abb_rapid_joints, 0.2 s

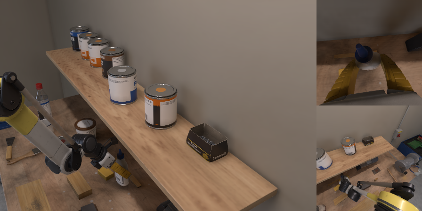R joints 15 62 152 -16 57 27, 725 -241 102, 47 -35 -81, -60 -80 0, 63. Torso joints 328. Camera -170 -613 942, 85 21 -48, 23 -97 0
MoveAbsJ [14.6,62.5,152.3,-15.5,57.2,27.2], vmax, fine, tool0;
g_MoveTo 62.8;
Set_torso [328.3];

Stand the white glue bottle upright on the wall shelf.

MoveAbsJ [16.1,55.5,155.0,-14.9,56.9,26.0], vmax, fine, tool0;
g_MoveTo 53.0;
